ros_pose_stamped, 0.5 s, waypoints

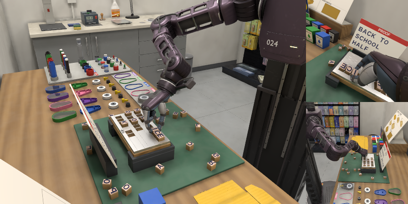R 475 -164 86, 16 28 -95, 96 -25 9, 7, tips 12 27 104, 13 54 105, 6 38 52, -8 35 47, -18 35 43. Base. Camera 867 297 491, -57 -68 -46, -77 64 0
pose: {position: {x: 0.4750, y: -0.1644, z: 0.0863}, orientation: {x: -0.776, y: -0.610, z: -0.150, w: 0.063}}
gripper: {position: 0.0067}
thumb: {thumb_x: 0.0122, thumb_y: 0.0265, thumb_z: 0.1038}
index: {index_x: 0.0127, index_y: 0.0539, index_z: 0.1048}
middle: {middle_x: 0.0058, middle_y: 0.0376, middle_z: 0.0523}
ring: {ring_x: -0.0081, ring_y: 0.0354, ring_z: 0.0471}
little: {little_x: -0.0182, little_y: 0.0348, little_z: 0.0432}
base: {forward: 0.0000, left: 0.0000, turn_left: 0.000}

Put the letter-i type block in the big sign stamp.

pose: {position: {x: 0.4746, y: -0.1644, z: 0.0856}, orientation: {x: -0.776, y: -0.610, z: -0.149, w: 0.063}}
gripper: {position: 0.0115}
thumb: {thumb_x: 0.0122, thumb_y: 0.0225, thumb_z: 0.1040}
index: {index_x: 0.0127, index_y: 0.0563, index_z: 0.1050}
middle: {middle_x: 0.0057, middle_y: 0.0377, middle_z: 0.0522}
ring: {ring_x: -0.0082, ring_y: 0.0350, ring_z: 0.0473}
little: {little_x: -0.0179, little_y: 0.0344, little_z: 0.0435}
base: {forward: -0.0001, left: -0.0001, turn_left: 0.000}
